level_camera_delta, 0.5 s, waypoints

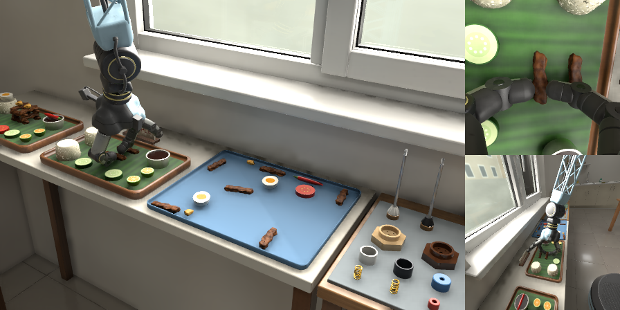R -268 513 1002, -15 94 30, 52 -18 83, 11, tips 0 -21 158, 30 119 162, 0 14 161, -30 118 162. Camera 1336, 1 45 89, 100 -2 0

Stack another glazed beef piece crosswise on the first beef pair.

R506486497500500500514t500494500i500504496m500509499r500505496
